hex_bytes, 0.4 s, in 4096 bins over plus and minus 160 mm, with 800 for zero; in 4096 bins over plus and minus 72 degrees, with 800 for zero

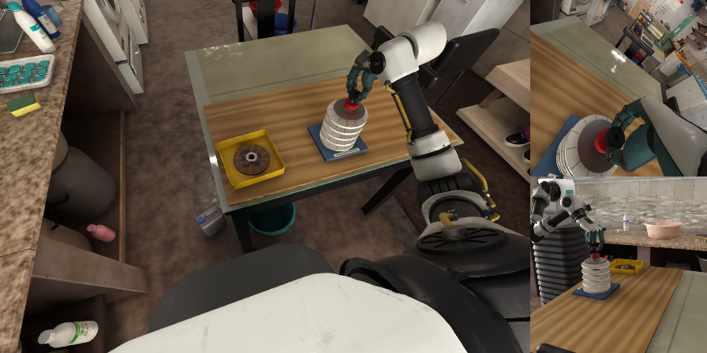R 272 447 556, 0 100 0, -21 0 98, 30, tips 15 21 124, 24 66 125, 7 66 125, -11 43 56, -22 42 50. Base. Camera 670, 0 86 51, 100 0 0

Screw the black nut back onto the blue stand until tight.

8067FF82C80080081CD95800800800800800800800800800800800800800800800800800800
